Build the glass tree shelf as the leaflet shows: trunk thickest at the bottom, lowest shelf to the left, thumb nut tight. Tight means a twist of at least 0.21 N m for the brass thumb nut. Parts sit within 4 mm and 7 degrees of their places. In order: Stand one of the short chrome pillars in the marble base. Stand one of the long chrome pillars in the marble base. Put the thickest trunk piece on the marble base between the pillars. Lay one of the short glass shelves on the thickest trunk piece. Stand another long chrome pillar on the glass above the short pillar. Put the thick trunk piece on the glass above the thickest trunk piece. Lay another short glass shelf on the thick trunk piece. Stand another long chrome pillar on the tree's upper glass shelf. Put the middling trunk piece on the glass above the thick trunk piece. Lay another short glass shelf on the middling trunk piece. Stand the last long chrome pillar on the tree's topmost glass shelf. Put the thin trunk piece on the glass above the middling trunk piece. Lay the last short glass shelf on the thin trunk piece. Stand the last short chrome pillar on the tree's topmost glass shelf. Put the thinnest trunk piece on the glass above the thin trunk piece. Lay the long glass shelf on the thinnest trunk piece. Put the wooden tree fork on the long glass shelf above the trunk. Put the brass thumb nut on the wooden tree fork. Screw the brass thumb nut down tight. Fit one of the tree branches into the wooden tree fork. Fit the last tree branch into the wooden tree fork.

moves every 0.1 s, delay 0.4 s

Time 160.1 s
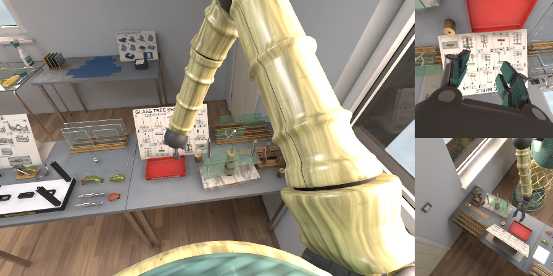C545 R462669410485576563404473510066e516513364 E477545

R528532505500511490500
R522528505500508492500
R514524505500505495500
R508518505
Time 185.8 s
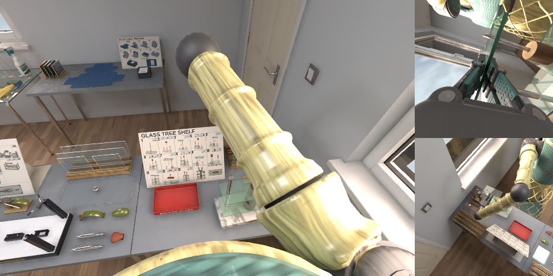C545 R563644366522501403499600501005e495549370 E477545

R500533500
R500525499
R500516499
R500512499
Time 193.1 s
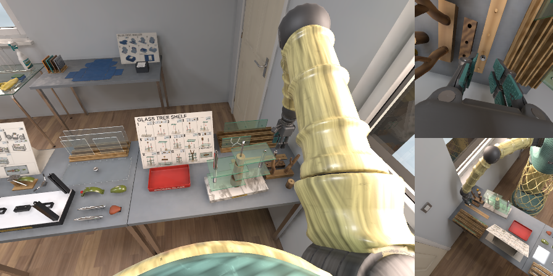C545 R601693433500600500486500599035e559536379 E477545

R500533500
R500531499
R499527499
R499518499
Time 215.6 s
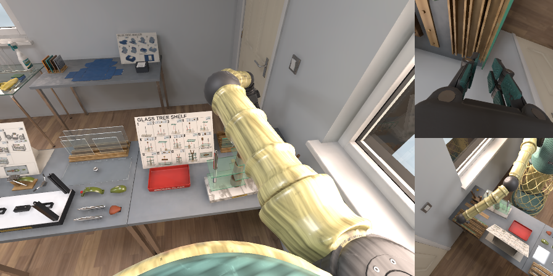C545 R574678488540591505485502599029e512578380 E477545

hold
hold
hold
hold
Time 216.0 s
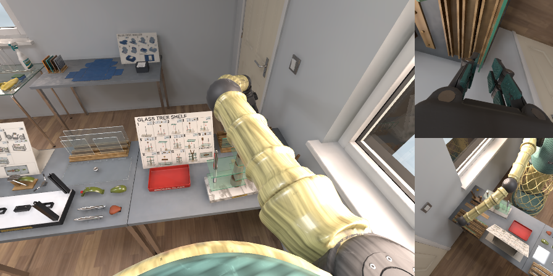C545 R573682489542591505486501599029e514584380 E477545

R500498499
hold
hold
hold
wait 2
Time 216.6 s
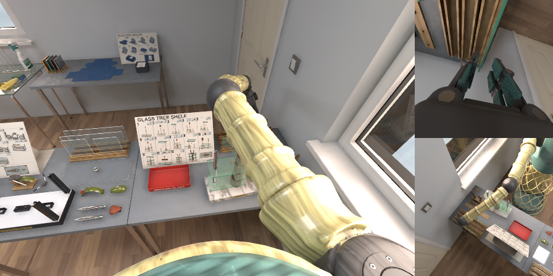C545 R573682489542591506486500599029e514584380 E477545

hold
R500510500
R501521500
R501528500
R500527500
R499526499500500500500
R499524499e508523499
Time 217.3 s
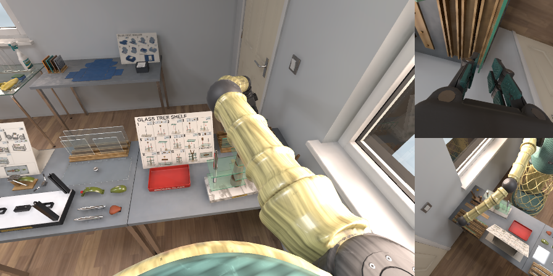C545 R573685489542591506486500599029e515585381 E477545

R499518499
R500510500
R500503500
hold
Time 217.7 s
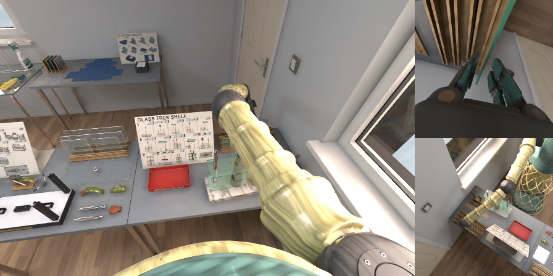C545 R573697489542591505486501599029e519594381 E477545

hold
R500499500500500500470
hold
hold
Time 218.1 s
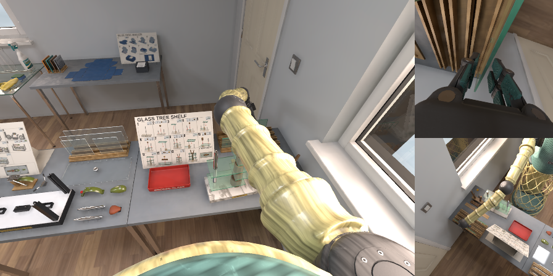C545 R573701489542591505486501599029e520599380 E477545

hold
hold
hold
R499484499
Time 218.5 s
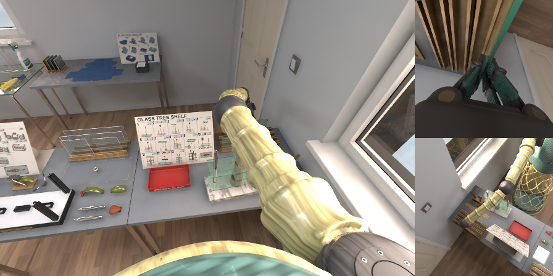C545 R573701489542591505486501599005e521599380 E477545

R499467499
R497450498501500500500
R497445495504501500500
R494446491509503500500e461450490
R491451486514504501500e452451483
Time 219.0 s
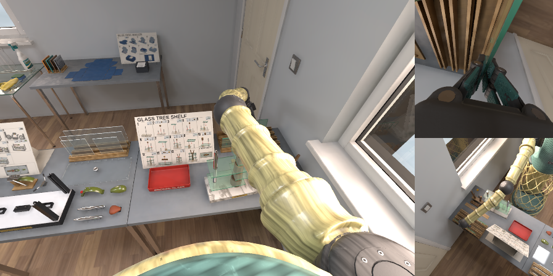C545 R573700489542590506486500599006e519597380 E477545

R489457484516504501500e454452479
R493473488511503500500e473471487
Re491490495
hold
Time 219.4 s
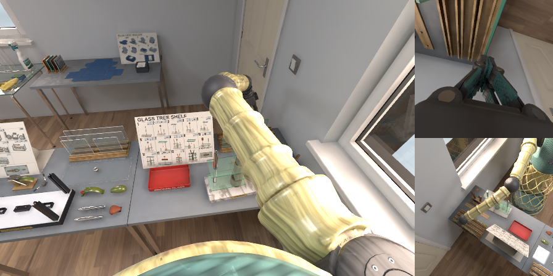C545 R572678488542590512487493599000e508578379 E477545

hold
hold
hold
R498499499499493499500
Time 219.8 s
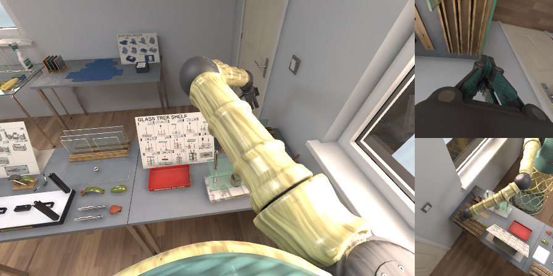C545 R570666484541588525491477597000e496564374 E477545

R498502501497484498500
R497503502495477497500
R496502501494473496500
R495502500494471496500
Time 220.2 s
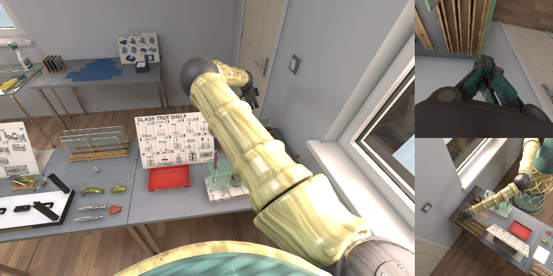C545 R570666484541588524491477597000e496564373 E477545

R494502500494471496500
R495502501494471496500
R495503502493470496500
R495503501493470496500
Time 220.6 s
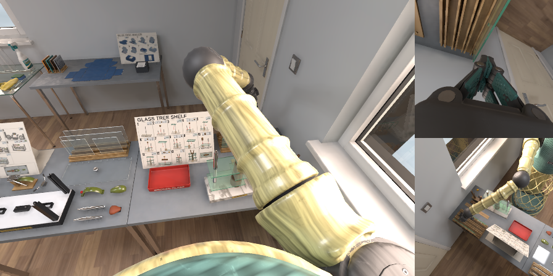C545 R568668484537588530461485591000e499557374 E477545

R495502501494471496514e535480505
R495502501494471497508e536483504
R495502501493470497510e538486504
R495503501493470496500e539489504
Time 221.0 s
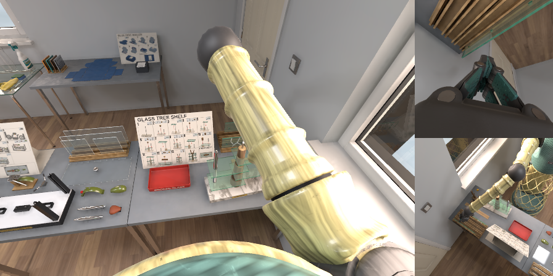C545 R566669485528589536425496566000e511545376 E477545

R495503501494471496507e538492504
R495503500494471496500e536495503
R495502500494470496506e534498503
R495502501493470497500e531502503
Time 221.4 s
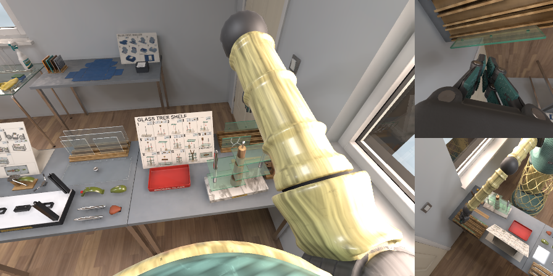C545 R564670485517591537404506528011e525538377 E477545

R495502501493471497505e529504503
R495503500494471496500
R495503500494471496500
R495503500494471496500
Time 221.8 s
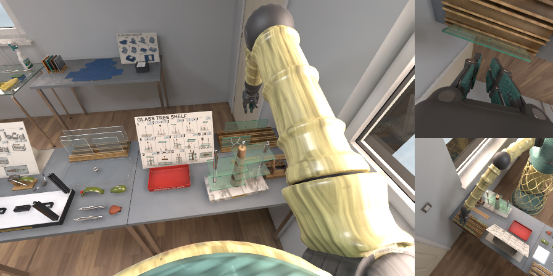C545 R562671486507594534402514484024e540536379 E477545

R495503500494471496500
R495503500493471496500
R495503500493471496500
R495503501494471497500
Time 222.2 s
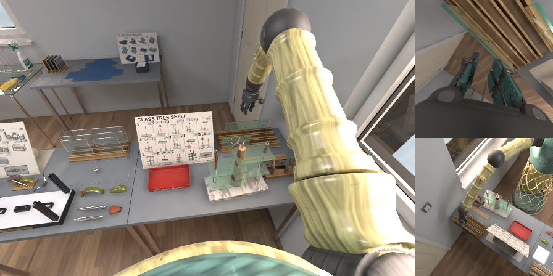C545 R560673486500597526420515443029e550539380 E477545

R495503500494471497500
R496502500494472496500
R495503500494474496500
R496506500495477497500
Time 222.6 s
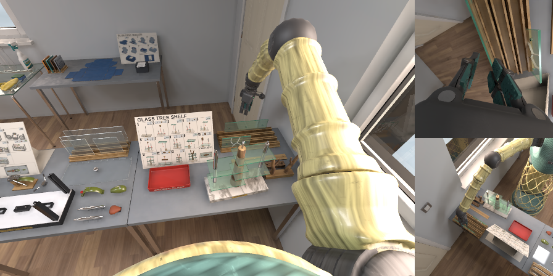C545 R559675487497599515453512413029e556545381 E477545

R496510500496481498500
R498513500498488498500
R499515500499494499500
R499511499
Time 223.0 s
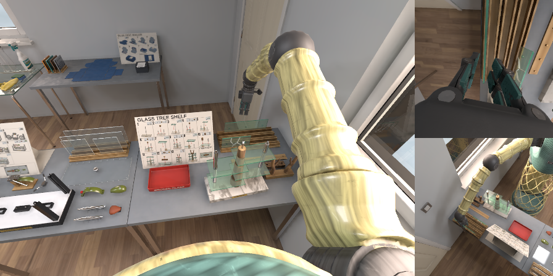C545 R557676487498600505493505400029e558552383 E477545

R499506499
hold
hold
hold
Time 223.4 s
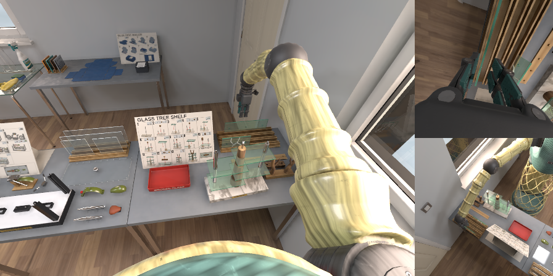C545 R556682487501600500513500401029e557560384 E477545

R500500499
hold
hold
hold
hold
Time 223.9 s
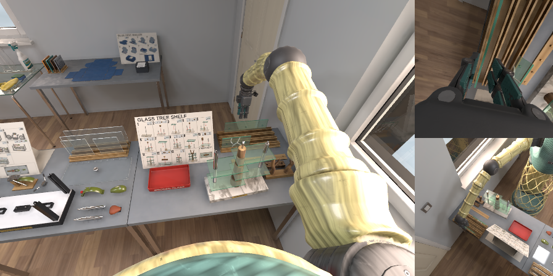C545 R556683487500600500513500401029e557561384 E477545

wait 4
R500510500
R500521501
R500528500
R500528501
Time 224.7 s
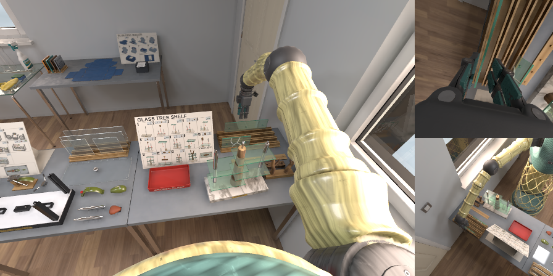C545 R556683487500600500513500401029e557561384 E477545

R500527500
R500524499
R499517499
R499510499
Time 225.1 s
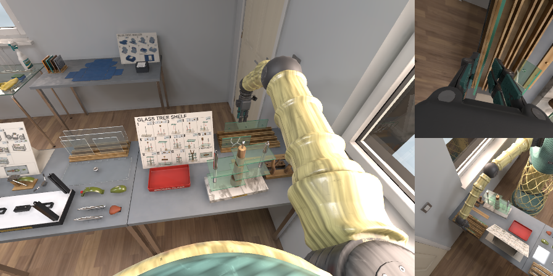C545 R556693487500600500513500401029e557569385 E477545

R499504499
hold
R500499500
R500499500500499500470
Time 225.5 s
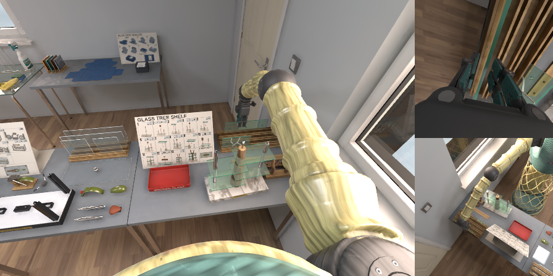C545 R556702487500600500513500401029e556579385 E477545

hold
hold
hold
hold
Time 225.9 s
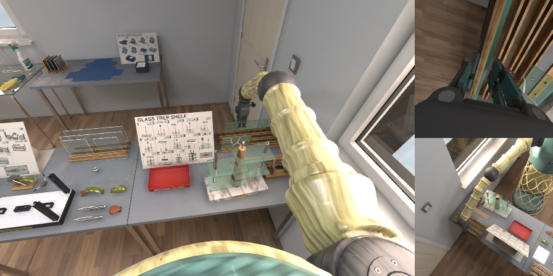C545 R556703487500600500513500401029e556580385 E477545

hold
R500486499
R499471499
R499454499501500500500e499456499
R498444498503499500500
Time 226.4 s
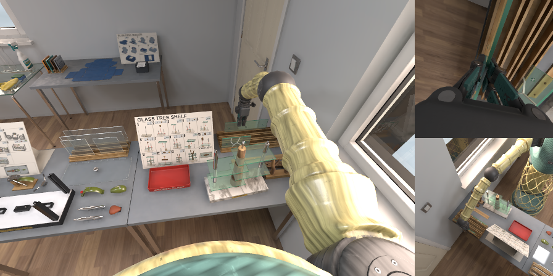C545 R556703487500600500514500401006e556580385 E477545

R496441498507498502500
R495444497511497504500
R495449496513497505500
R493452495515496506500
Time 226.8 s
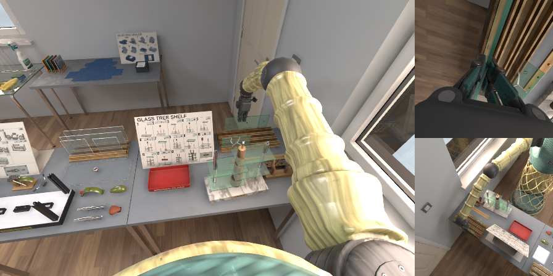C545 R556690487499600501514501401006e557569385 E477545

R491455493516496506500
R492456490516496506500
R492458485516496505500
R492460479516496505500
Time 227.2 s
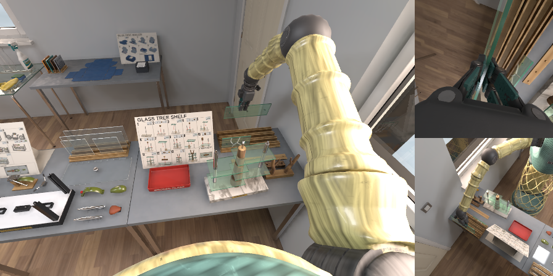C545 R554668486493598518518519404006e563542380 E477545

R491462473517496504500
R490464469517497503500
R490466464517497503500
R489468460517497502500
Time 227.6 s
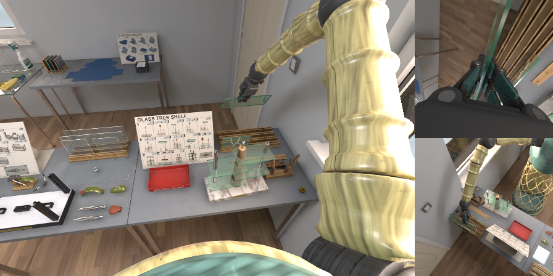C545 R551650482483589541521544413006e576521370 E477545

R490471457518498502500e517473472
R488473457518499502500
R485477457518499503500
R482480458518499503500
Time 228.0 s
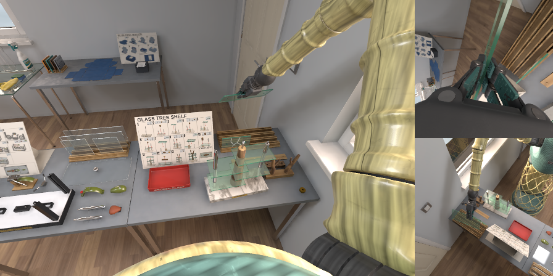C545 R548636468476575562522566429006e587505357 E477545

R479485460517501504500e505497495
R476490461517502504500e501505504
R472495462518502505500e497514514
R469499463518502505500e492522523
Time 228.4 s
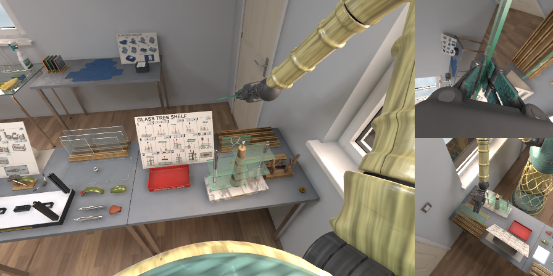C545 R542625450473554579520584450006e592494346 E477545

R467503466517503506500e486531531
R466507467516504507500e480538536
R468509471515504506500e477541536
R472509476513503505500
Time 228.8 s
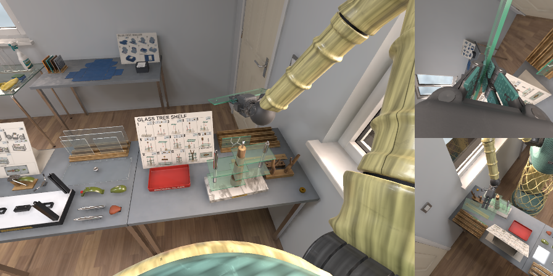C545 R532621433473530591513595472006e592494347 E477545

R480506484509501504500
R488503491505500503500
R495501496
hold
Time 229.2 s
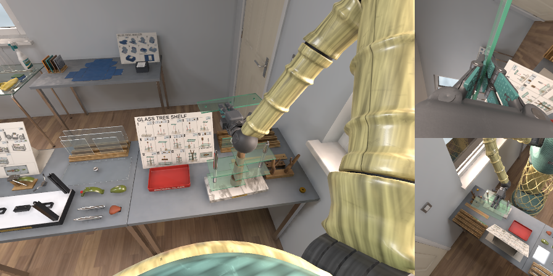C545 R519623419478507597504600494006e584508360 E477545

R499500499501500499500
hold
hold
B499500500
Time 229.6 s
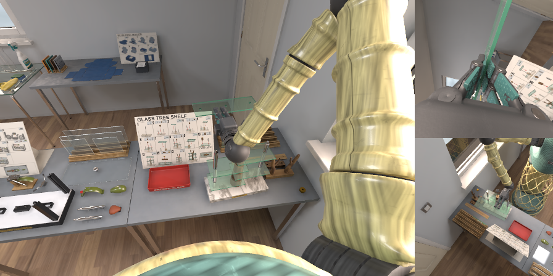C545 R514625415478501598500600499006e579516367 E477545

B492500500
B479500500
B465500501
B453500501
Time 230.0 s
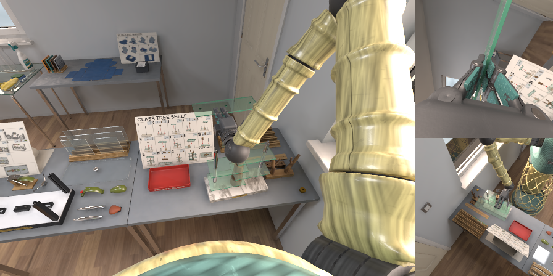C545 R514625415479501598501600500006e579516367 E477545

R501495495 B445500501
B441500501
B443500501
B449500501
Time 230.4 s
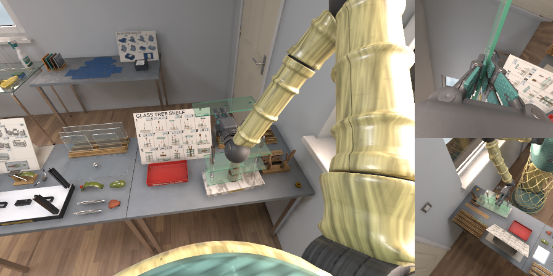C545 R514626415479501598501600499006e578516368 E477545

B459500500
B472500500
R498500502501500499500
R498501503
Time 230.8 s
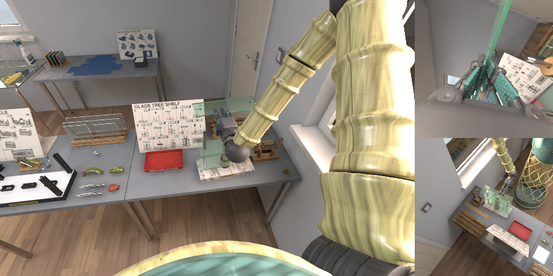C545 R514625416479500598500600500006e577516370 E477545

hold
hold
hold
hold
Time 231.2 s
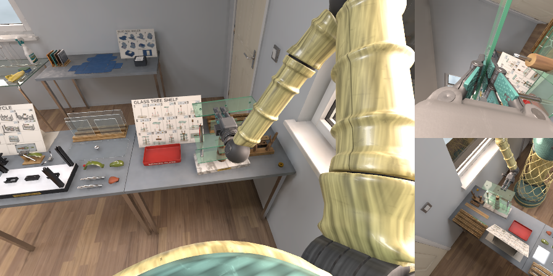C545 R514624416479500598501600500006e578516368 E477545

hold
hold
hold
hold
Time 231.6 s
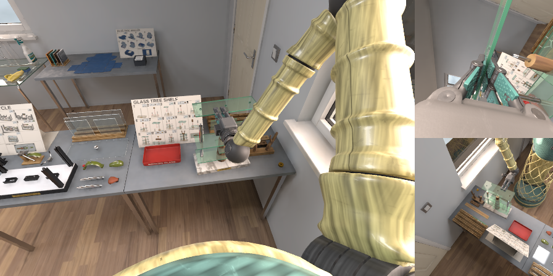C545 R514625416479500598501600500006e578516367 E477545

R501507497
R502517497
R502519499501501500500
R501515500e498516509
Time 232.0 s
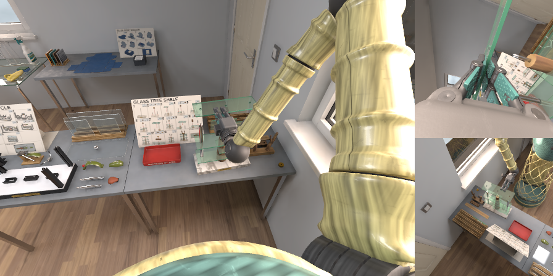C545 R514625415479500598501600500006e578516367 E477545

R500508499e500511505
R500504498e499505503
Re498501501
hold
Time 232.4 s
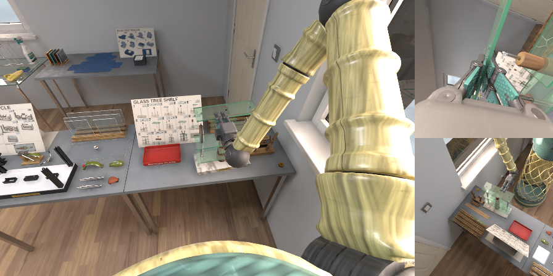C545 R515632415479500598501600500006e576521369 E477545

hold
hold
hold
hold
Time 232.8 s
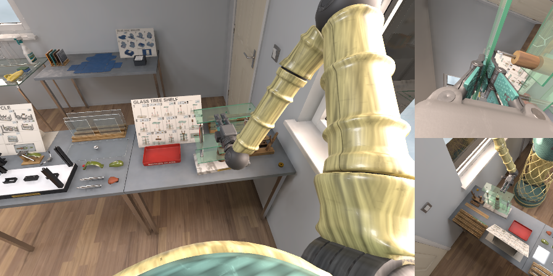C545 R515634415479500598501600500006e576524371 E477545

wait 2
R497506500502500500500
R495512501503500500500
R496512501
R498507501
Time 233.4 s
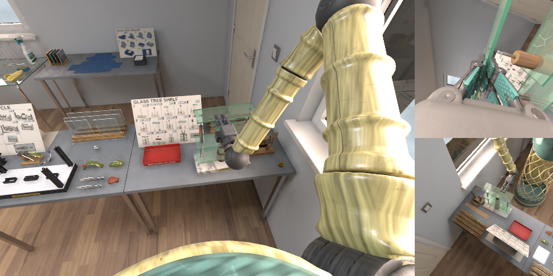C545 R515634415479500598501600500006e576524371 E477545

R500505499
R501505498
R500504499
hold
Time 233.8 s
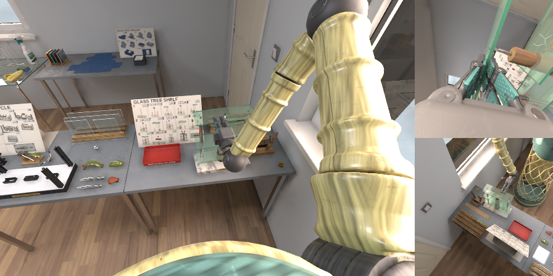C545 R514638415479498598500600502006e573529374 E477545

hold
hold
R500499499
R501501499
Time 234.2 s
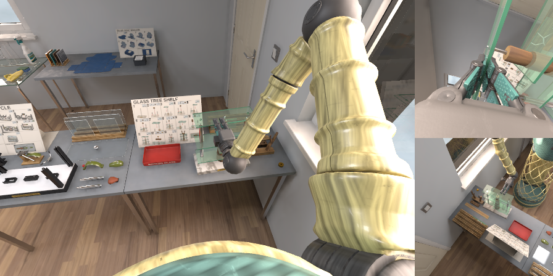C545 R514640415479498598500600502006e572531375 E477545

R500502500
R498501500
R498499498
R499499497
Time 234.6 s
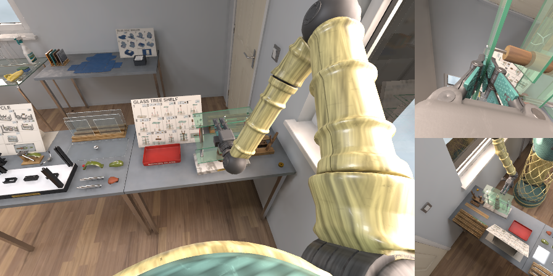C545 R514641415479498598500600502006e572531375 E477545

R501500498
R501500499
R501501499e503504501
R499503499
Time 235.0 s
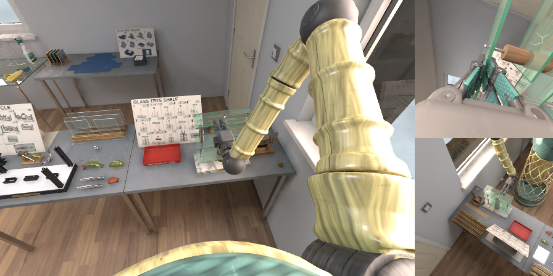C545 R514642415479498598500600502006e571532375 E477545

hold
hold
hold
hold
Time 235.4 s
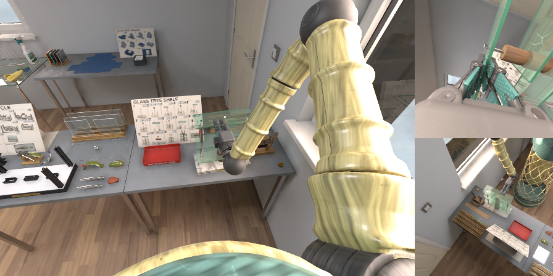C545 R514642415479498598500600502006e572533376 E477545

R500499499
R500501499
R500505499
R499507499
R499508499
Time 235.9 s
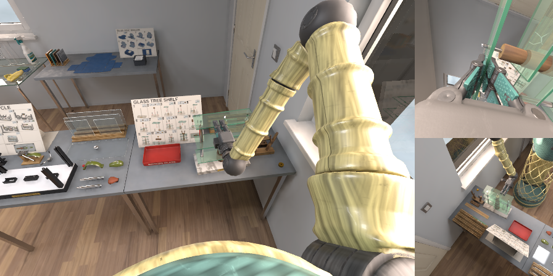C545 R514643415479498598500600502006e572534376 E477545

R499508499
R500509499
R500506499
hold
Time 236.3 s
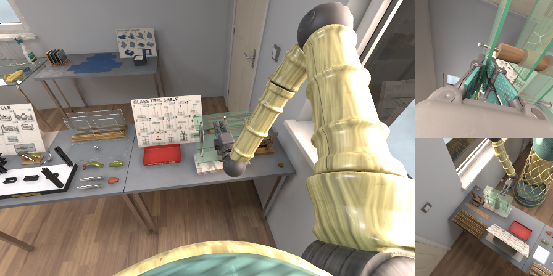C545 R514645415479498598500600502006e571536377 E477545

hold
hold
R500500499500500500518
hold
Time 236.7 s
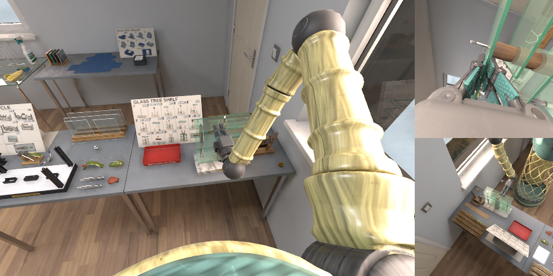C545 R514649415479498598500600502006e569539378 E477545

hold
hold
R501500492
R504500479e503505501
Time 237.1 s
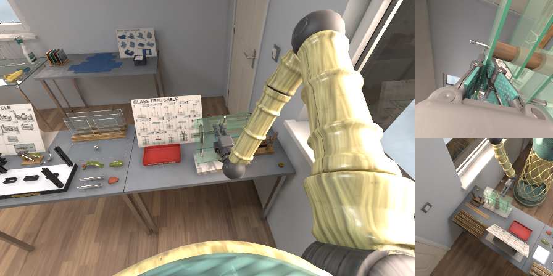C545 R514649415479498598500600502010e569539378 E477545

R510496470498500500500e510499498
R519490468495500499500e519485492
R526483478492499498500e536473482
R527479495490499498500e545460474
